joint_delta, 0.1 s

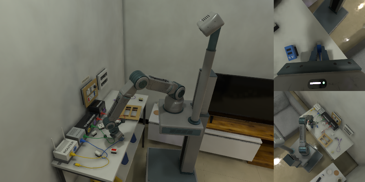R joints -39 57 -9 95 4 52 164, 449 227 15, -29 -29 -91, -72 69 1, 14. Torso joints 578. Camera 262 1116 961, 7 -86 -51, -100 -9 1

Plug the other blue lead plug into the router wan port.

R497500496500504500497486
